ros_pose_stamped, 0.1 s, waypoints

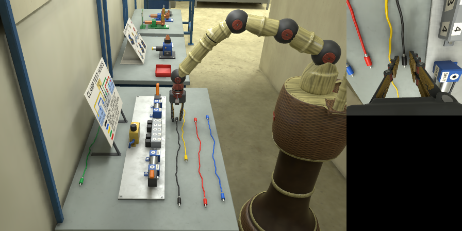R 743 -19 879, 1 -8 -100, 98 17 -1, 30. Base. Camera 520 1502 1880, 13 -83 -54, -98 -18 3
pose: {position: {x: 0.7434, y: -0.0188, z: 0.8786}, orientation: {x: 0.643, y: 0.765, z: -0.028, w: 0.029}}
gripper: {position: 0.0299}
base: {forward: 0.0000, left: 0.0000, turn_left: 0.000}

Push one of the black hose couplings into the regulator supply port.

pose: {position: {x: 0.7434, y: -0.0188, z: 0.8686}, orientation: {x: 0.642, y: 0.765, z: -0.027, w: 0.033}}
